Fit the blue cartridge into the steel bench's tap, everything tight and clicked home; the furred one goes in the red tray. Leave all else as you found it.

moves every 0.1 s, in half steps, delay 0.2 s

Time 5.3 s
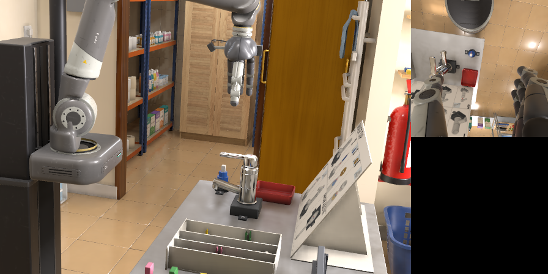C516 R530577647500600500516500599152t500408676i530590678m500590678r470590678e432501632

hold
Ri500503499r500503499
Ri500513494r500513494
Ri500520490r500520490
Ri500528483r500528483
Ri500521485r500521485
Ri500511491r500511491
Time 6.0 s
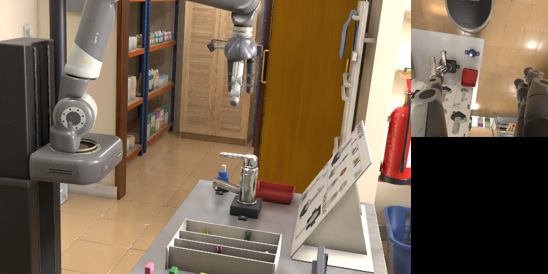C516 R530577647500600500516500599152t500408676i530606671m500590678r470606671e432501632

Ri500505496r500505496
hold
Rt500501500i500507494m500499500r500507494
R501502492t500509500m500491500
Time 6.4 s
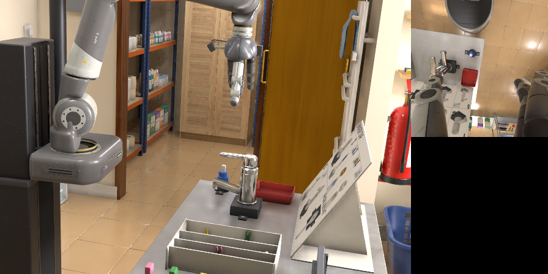C516 R530577647500600500516500599152t500407676i530618663m500590678r470618663e432501632

R503506480t500512500m500488500
R507514456500502500500t500511499m500489499
R512522432500504500500t500509499m500490499
R513528417500504500500t500507500m500489500
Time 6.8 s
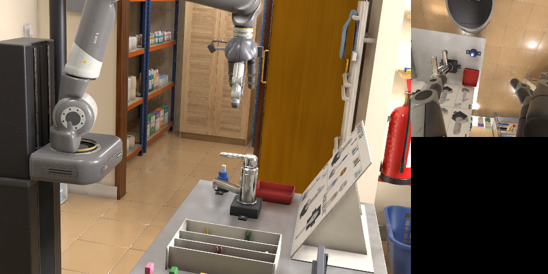C516 R530578644500600500516500599139t500417677i530625657m500580679r470625657e432501632

R515528412500504500500t500507500m500488500
R514528407500506500500t500507500m500488500
R516528408t500507500m500488500
R514530407500504500500t500508500m500488500
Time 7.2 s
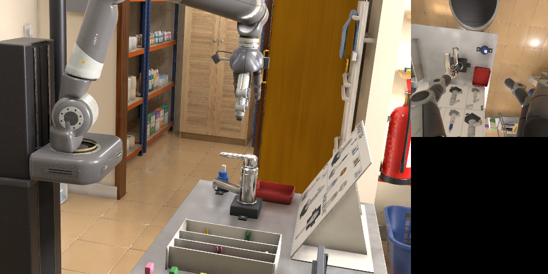C516 R533584626500600500519500598117t500426676i530625657m500566678r470625657e435502629

R514528407499504497500t500508499m500488500
R513526416499506497500t500509499m500488500
R511522428t500509500m500488500
R508518450500502500500t500509500m500489500
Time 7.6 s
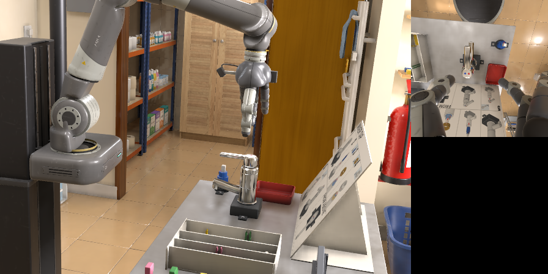C516 R537590606500600500522500598093t500435676i530625657m500551678r470625657e441504625

R504508476t500510500m500495500
R501502492t500510500m500496500
R501500498t500510500
Rt500512500
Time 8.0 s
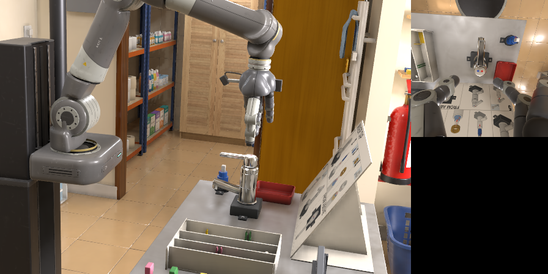C516 R538593597500600501524499597074t500443676i530625657m500541678r470625657e445505622

Rt500501500m500498500
Rt500507499i500498502m500486497r500498502
Rt500504500i500500499m500499500r500500499
Rt500505500
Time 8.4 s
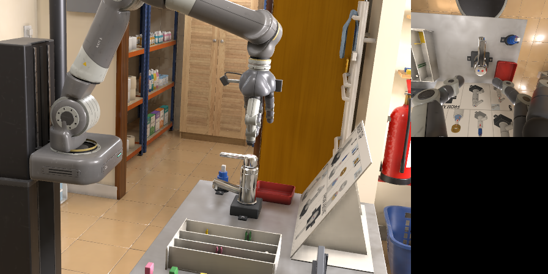C516 R538593596500600500524500597061t500453676i530625657m500538678r470625657e445505622

R500506500t500505500i500501499m500504501r500501499
R499518502t500505500i500503497r500503497
R499536504i500503497m500492499r500503497
R498552506498500499500t500511498i500499500m500481496r500499500
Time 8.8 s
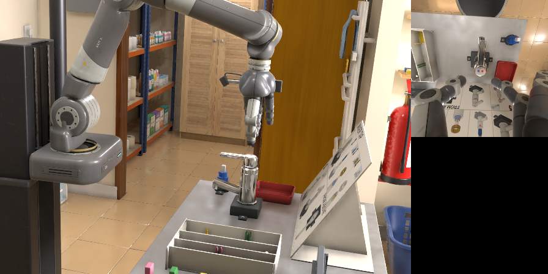C516 R538594596500600500524500597054t500459676i530621661m500536678r470621661e445505622

R497556503t500504499i500504497m500496499r500504497
R497550501500500500500t500499500i500503497m500507501r500503497
R498540499t500496501i500507494r500507494
R500530500i500505496r500505496
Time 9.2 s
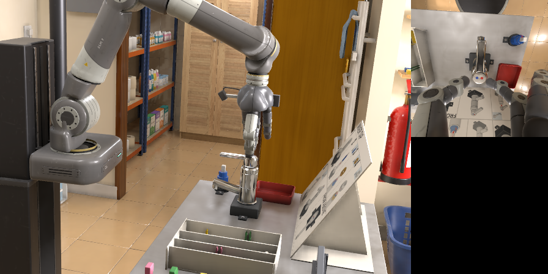C516 R538604597500600500524500597034t500466675i530618663m500524676r470618663e447506622

R500516500
R500506500i500503497r500503497
R500502500
Rt500505500m500496500
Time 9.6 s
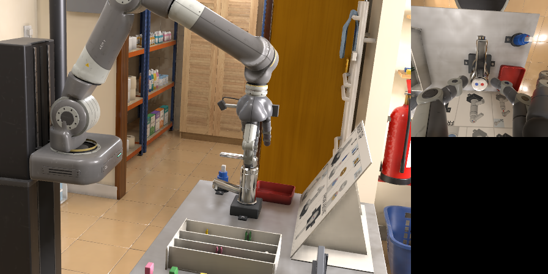C516 R538611597500600500524500597049t500463676i530623658m500535678r470623658e449507621

Rt500512500m500489500
hold
Rt500507499i500497502m500490498r500497502
Rt500515495i500493506m500476491r500493506
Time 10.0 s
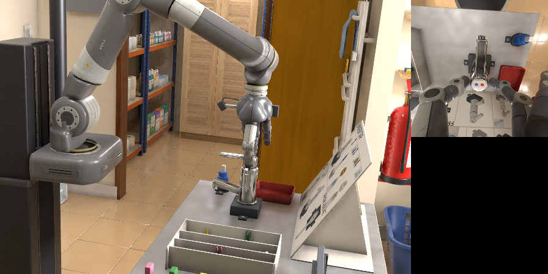C516 R538611597500600500524500597037t500469676i530625657m500529678r470625657e449507621

Rt500525490i500493506m500462482r500493506
Rt500526489i500492506m500460481r500492506
Rt500528488i500492506m500458480r500492506
Rt500528489i500492506r500492506
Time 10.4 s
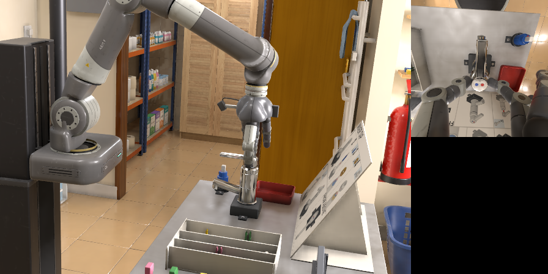C516 R538611597500600500524500597033t500471675i530618662m500527677r470618662e449507621

Ri500492505r500492505
Ri500492505r500492505
Ri500492505r500492505
Ri500492505r500492505
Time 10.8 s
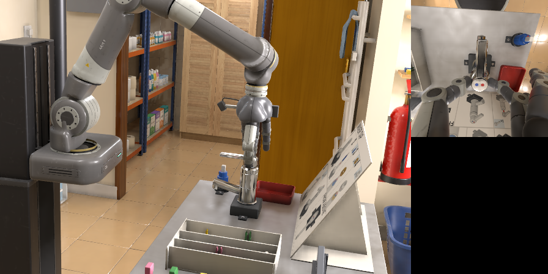C516 R538611597500600500524500597033t500471675i530608669m500527677r470608669e449507621

Ri500492504r500492504
R500496500
hold
Ri500497501r500497501
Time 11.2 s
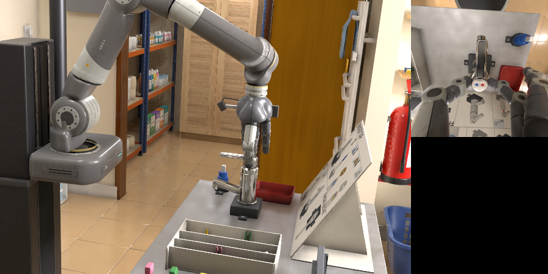C516 R538611597500600500524500597033t500471675i530599675m500527677r470599675e449507621

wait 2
R501494503
R501492503
R501490504
R502488507
R501490504
hold
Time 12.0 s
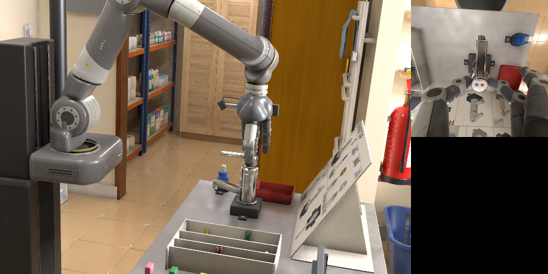C516 R538610598500600500524500597033t500471675i530595676m500527677r470595676e449507622

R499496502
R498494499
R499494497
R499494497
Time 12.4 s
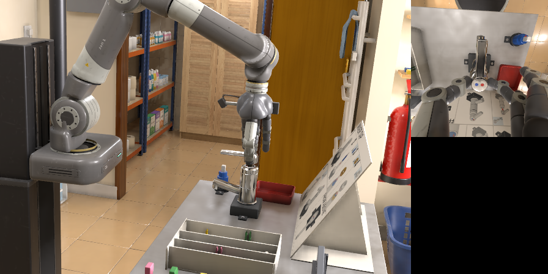C516 R538609598500600500524500597033t500471675i530595676m500527677r470595676e448507622

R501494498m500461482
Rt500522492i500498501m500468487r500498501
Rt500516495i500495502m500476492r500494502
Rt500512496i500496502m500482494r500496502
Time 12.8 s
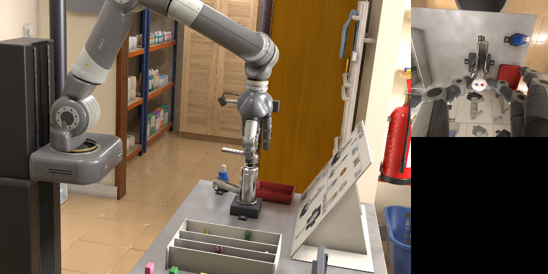C516 R538608597500600500524500597030t500472675i530595676m500526677r470595676e448507622

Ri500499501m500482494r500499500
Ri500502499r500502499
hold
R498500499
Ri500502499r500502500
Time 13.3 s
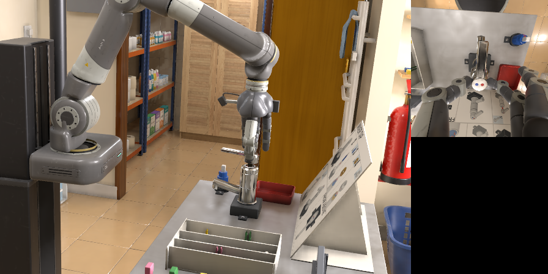C516 R538608597500600500524500597032t500471675i530592677m500526677r470592677e448507622

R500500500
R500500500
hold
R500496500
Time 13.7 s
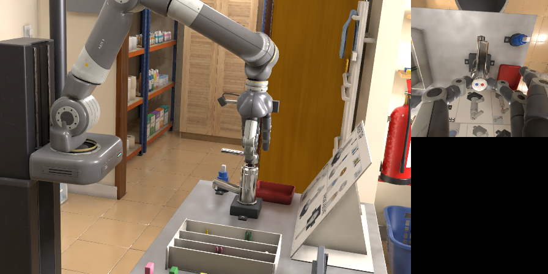C516 R538608597500600500524500597032t500471675i530594676m500526677r470594677e448507622

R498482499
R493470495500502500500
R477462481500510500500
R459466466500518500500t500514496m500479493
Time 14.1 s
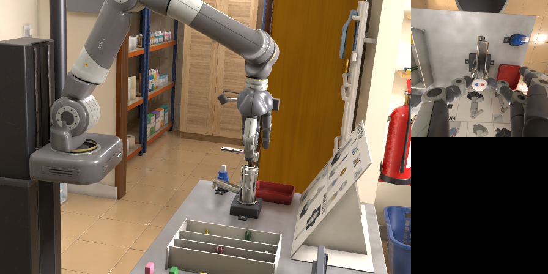C516 R538606597500600500524500597032t500471675i530594676m500526677r470594677e447506622

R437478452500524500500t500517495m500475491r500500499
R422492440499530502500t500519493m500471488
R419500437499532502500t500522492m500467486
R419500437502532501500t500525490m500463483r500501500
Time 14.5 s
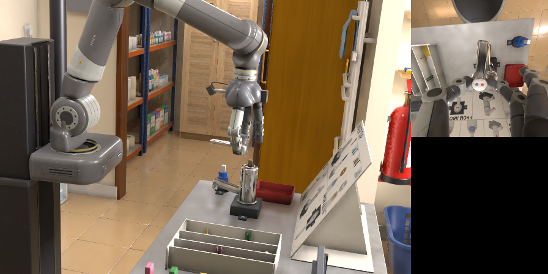C516 R527600589501600500538500592031t500472675i530594676m500526677r470594677e439503622

R419500437502534501500t500527489m500460481
R419502437499534502500
R424518441499530502500
R432538448499526502500
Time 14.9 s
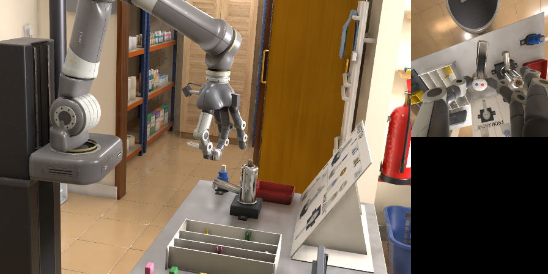C516 R509600574501600500561499580030t500472675i530594676m500526677r470595676e428501621

R450566461499520502500
R472588477499512502500
R490600492
R498602499
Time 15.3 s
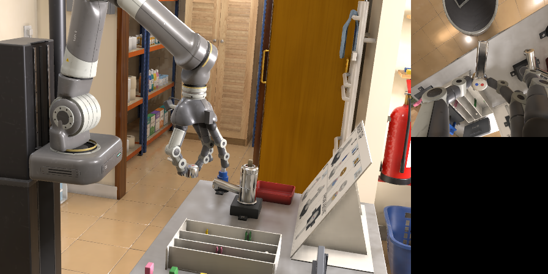C516 R496611564500600500574500567030t500472675i530594676m500526677r470595676e425500620

R499602502
R500594500
R502572501
R501552503
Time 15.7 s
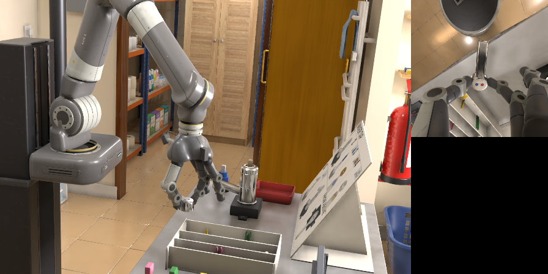C516 R495634563499600500575501567030t500472675i530594676m500526677r470595676e436503615

R499534502499500497500
R500522500t500519493m500471488
R500510500t500506499m500491498
Rt500499500m500501500
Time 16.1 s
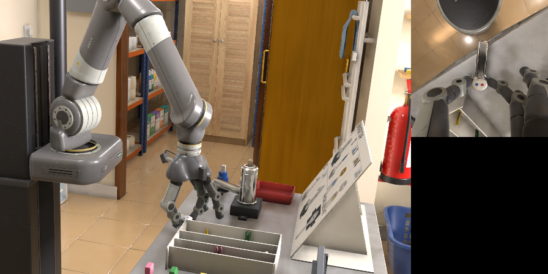C516 R495645563500600500575500566030t500472675i530594676m500526677r470595676e443506611

Rt500498500m500502500
Rt500497500m500503500
Rt500496500i500502499m500504500r500502499
Rt500493500i500515492m500507500r500515492
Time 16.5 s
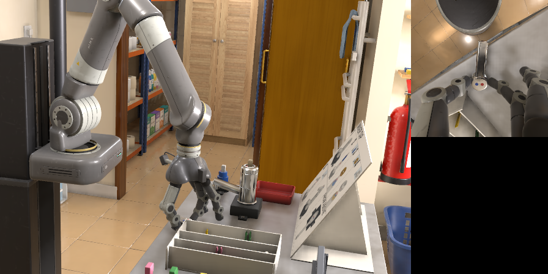C516 R495645563500600500575500567036t500469676i530594676m500528678r470595676e444506611

Ri500520489r500517491
Rt500496500i500517490r500516490
Ri500514490r500516489
Ri500512491r500513490
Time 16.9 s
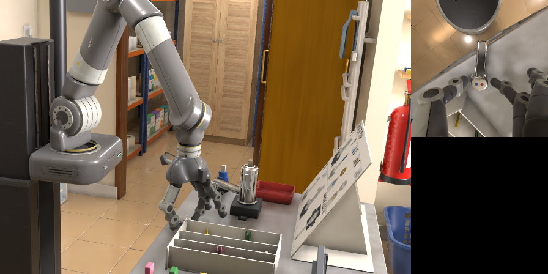C516 R495645563500600500575500567047t500464676i530607670m500534678r470606670e444506611

hold
Ri500505496r500503497
Rr500504496
hold
R500496500
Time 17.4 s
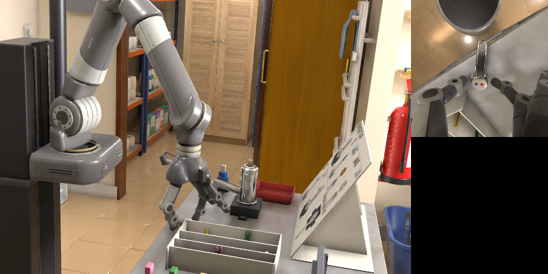C516 R495645563500600500575500567050t500462676i530624657m500536678r470621660e444506611

R500482500r500505496
R500462500
R500432500r500503497
R500408500
R499396502
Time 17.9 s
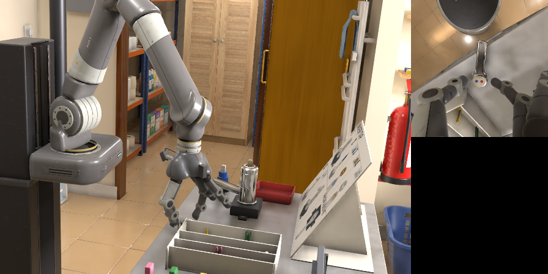C516 R495641563500600500574500567050t500462676i530625657m500536678r470624657e441505612

R502394501
R509396505501498503500
R518402515501494503500t500496500m500504500
R541422534501486503500
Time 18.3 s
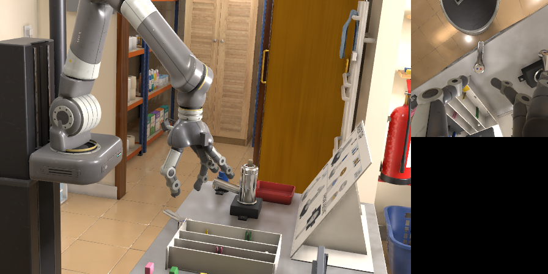C516 R495619563501600499575500567050t500462676i530625657m500536678r470625657e429501618

R565446549501478503500
R580474561501474503500
R585494565500472500500
R584500567500472500500
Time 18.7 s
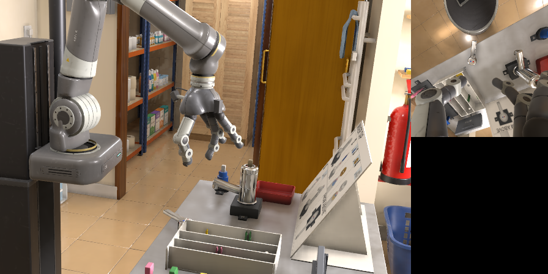C516 R504602570500600499567500574056t500459676i530625657m500539678r470625657e425500621

R586500567500472500500
R586502567501472498500
R581508563501472498500e556518510
R566530552501478498500
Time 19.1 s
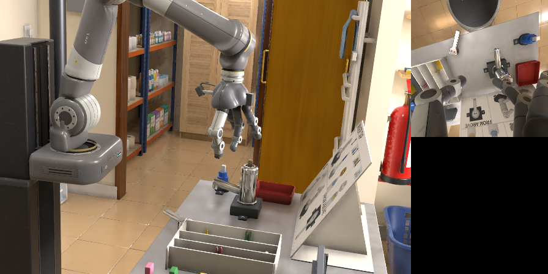C516 R522601585499600499550501587057t500459676i530625657m500539678r470625657e436502621

R550554539501484498500
R526562518
R507558505501498498500
R498548499
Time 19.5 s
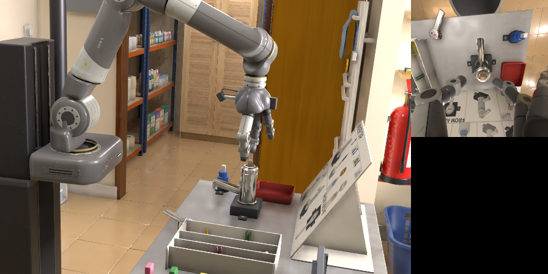C516 R537607597499600499535501594057t500459676i530625657m500539678r470625657e448507622

R498534499
R499516497
hold
R498500499
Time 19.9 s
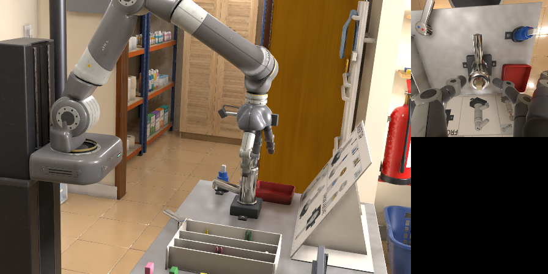C516 R538618597500600500534500594057t500459676i530625657m500539678r470625657e452508622

Rt500505500m500496500
Rt500512500m500489500
Rt500512500m500489500
Rt500504499m500495499r500499501
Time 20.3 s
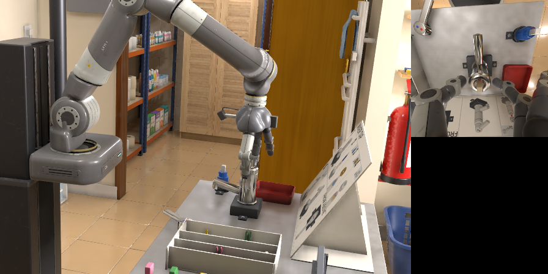C516 R538618597500600500534500594057t500459676i530625657m500539678r470625657e451508622

Rt500511496i500497503m500482494r500495505
Rt500521492i500494505m500466487r500493506
Rt500527490i500491508m500459482r500493506
Rr500492506
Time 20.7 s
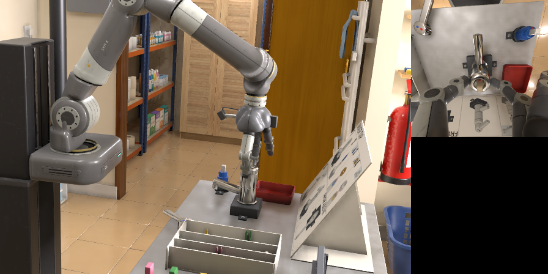C516 R538618597500600500534500594044t500466676i530624658m500533678r470624658e451508622

Rt500528490i500492506m500458482r500492506
Ri500492506r500492506
Ri500492505r500492505
Ri500494504r500492505
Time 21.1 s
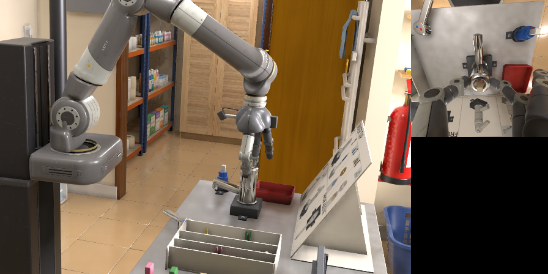C516 R538619597500600500534500594041t500467675i530616664m500532677r470615665e452508622

hold
R500496500i500495503r500493504
hold
hold
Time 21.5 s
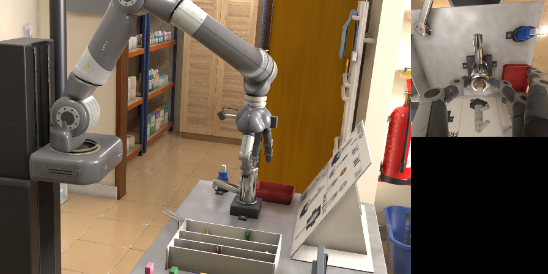C516 R538618597500600500534500594041t500467675i530607671m500532677r470605672e452508622

R501494503i500498501r500497501
R502490505
R501492509i500498501r500497501
R503494510r500496501
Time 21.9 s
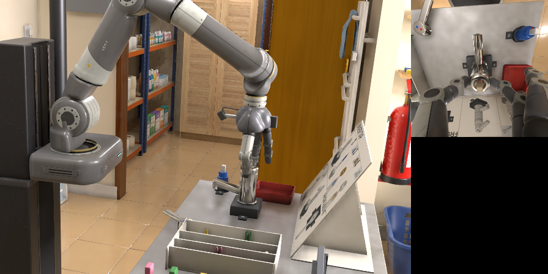C516 R538618597500600500534500594041t500467675i530603673m500532677r470600674e451508622

hold
R502494507
R499492502
R499492497
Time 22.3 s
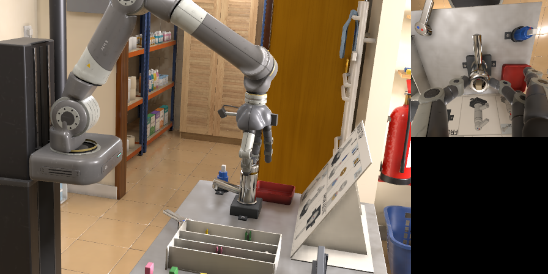C516 R538617598500600499534500594041t500466676i530601674m500531677r470595676e451508622

R499492497
R499494497
R499496497
hold
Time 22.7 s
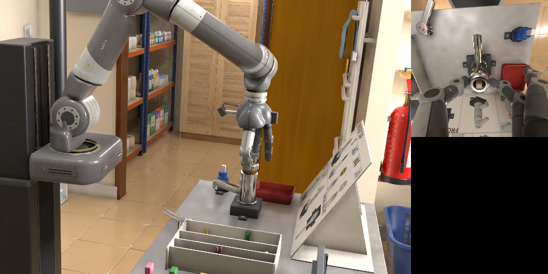C516 R538615598500600500534500594041t500466675i530601674m500531677r470594676e450508622

hold
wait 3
R500502500
hold
hold
